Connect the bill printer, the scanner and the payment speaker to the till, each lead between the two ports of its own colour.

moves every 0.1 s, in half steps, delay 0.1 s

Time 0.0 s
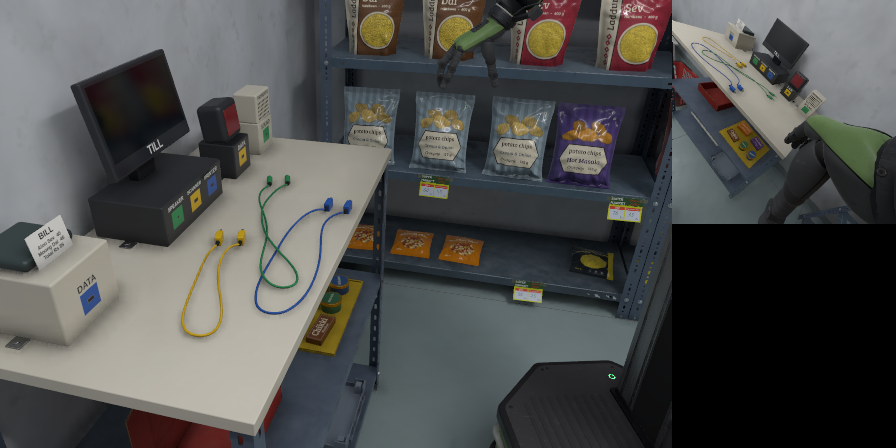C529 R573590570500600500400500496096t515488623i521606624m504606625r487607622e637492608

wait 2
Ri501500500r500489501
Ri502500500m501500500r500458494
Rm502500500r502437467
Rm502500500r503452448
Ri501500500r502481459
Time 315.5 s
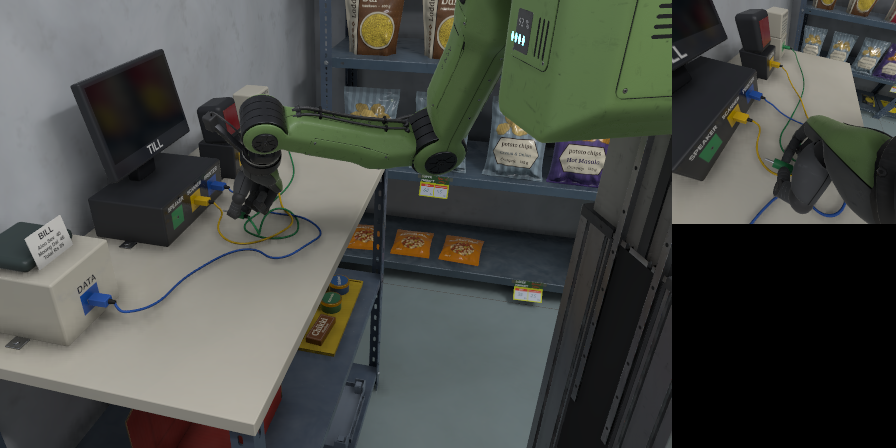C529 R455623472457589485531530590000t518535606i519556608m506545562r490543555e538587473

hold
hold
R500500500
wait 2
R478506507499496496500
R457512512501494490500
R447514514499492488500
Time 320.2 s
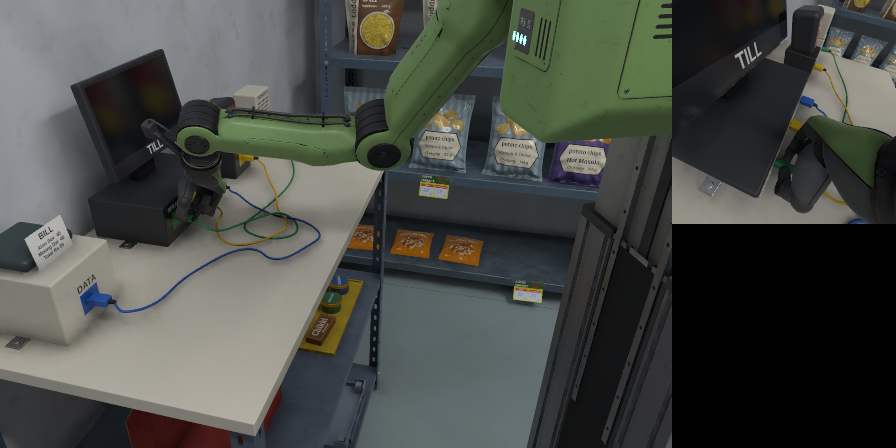C529 R429628479462590480523530592000t517537606i518557609m506545562r490543556e516582467

R476494504498500501500
R476494504
hold
hold
hold
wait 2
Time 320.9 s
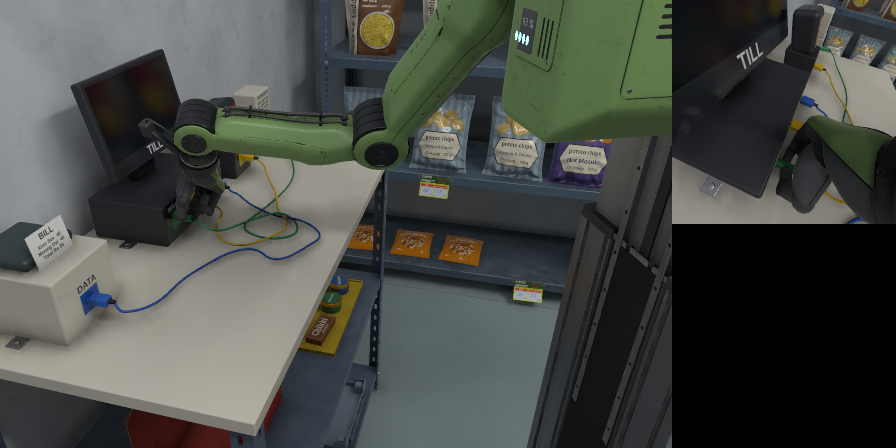C529 R429628479463590480524531592000t516538606i518557609m506545562r490543556e514582466

R488496501t503515491i504483490
R497498499501498502500t500499500i500499500
R502500499501498502500t500499500i500501500
R505500497t500497500i500503500
Rt500497500i500503500
R503498498t500492500i499507499m500499503r500499502
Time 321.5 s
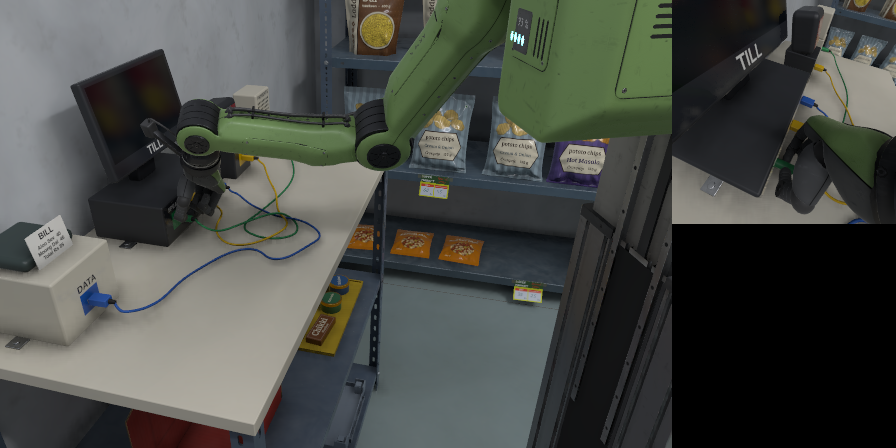C529 R429628479461590480523531592002t516535606i518560609m506545562r490543556e516583467

R506490498502500499500t501493501i499508498m500499506r500499505
R512478497t501495500i499505499m500500507r500499505
R535462491504500499500t501498500i500501500m500500506r500499505
R558452483506500498500m500500505r500499504
R572458478506500498500t501500500m500499504r500498504
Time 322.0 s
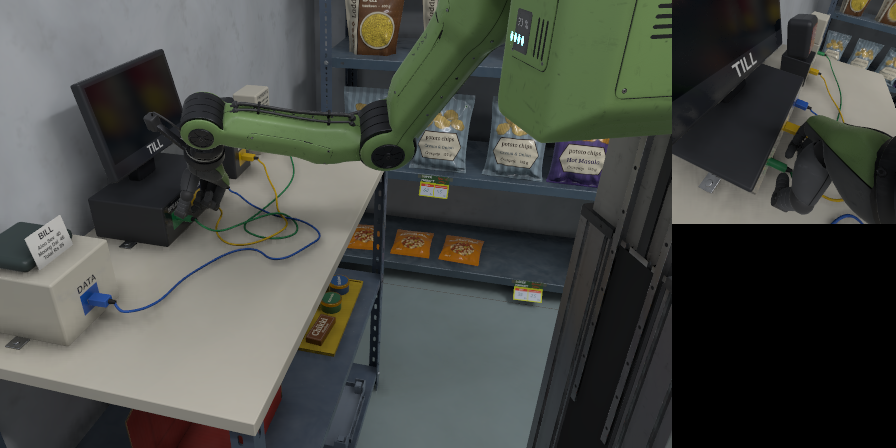C529 R433623477462591481523529593013t516527606i517568608m506544570r490542562e519583469

R574472477
R558484483503500498500
R536492488
R516496494
hold
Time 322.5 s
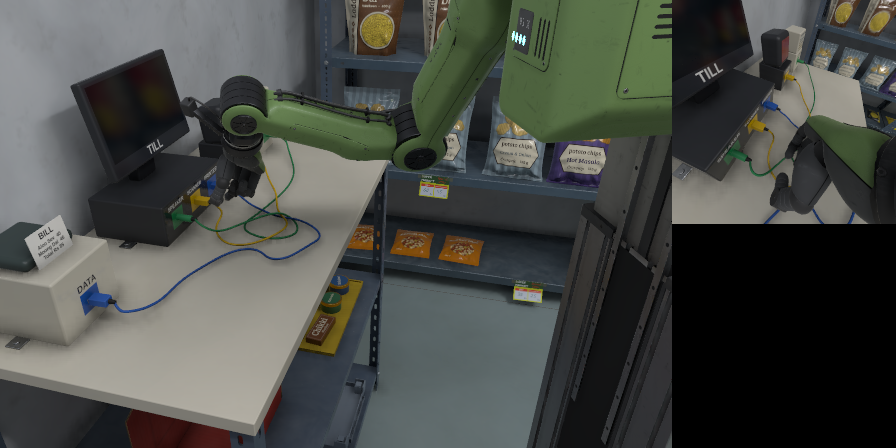C529 R449616473463591485523525594013t517527606i517567608m506543574r490540566e531586473

hold
hold
hold
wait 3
R503482498t499492501i499508500
R509458496504500502500t498487502i498512501
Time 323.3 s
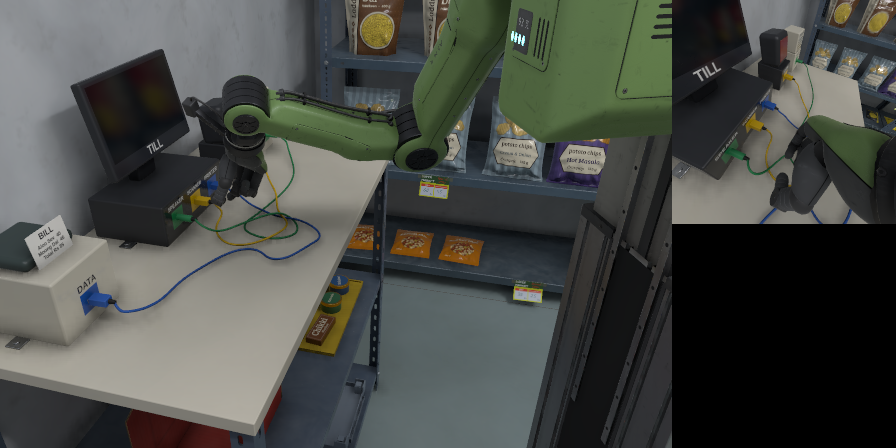C529 R450616473463592485524525594013t517527606i517567608m506543574r490540566e531586473

R520432494507496510500
R532418491511490519500
R543418488509488525500
R543430488509490525500
R534450490505492518500
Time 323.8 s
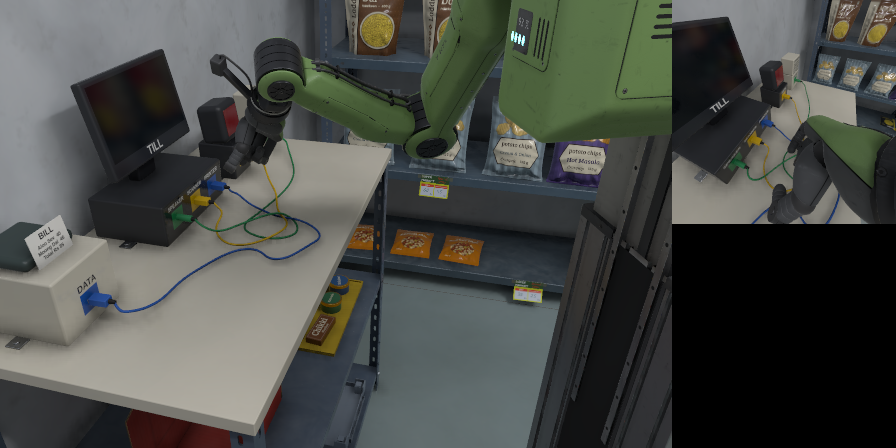C529 R457597471451586488514521597031t515514608i516579609m506543574r490540566e536583480

R522470493503494512500
R509488496
R502496499
hold
hold
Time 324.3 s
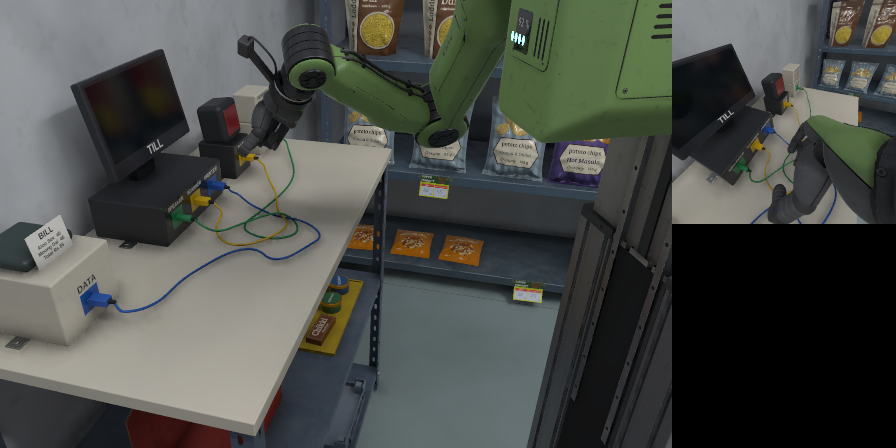C529 R461591470444582488509520598031t515514608i516579609m506543574r490540566e541581485

hold
hold
hold
hold
hold
